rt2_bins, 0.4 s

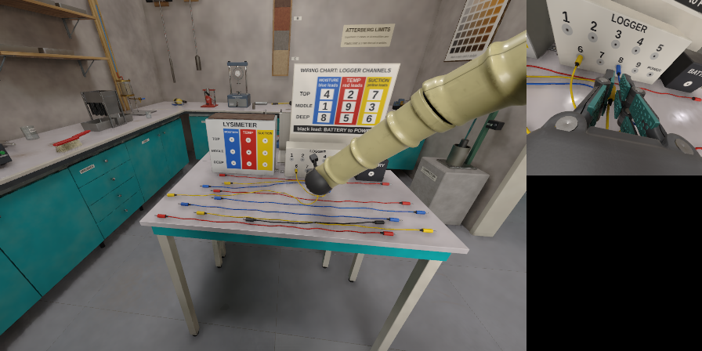R 893 -135 931, 91 -12 -39, -13 -99 2, 12. Base. Camera 141 9 1319, 88 9 -47, 10 -99 0

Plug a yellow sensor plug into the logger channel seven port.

0 142 147 116 129 129 145 254 128 128 128
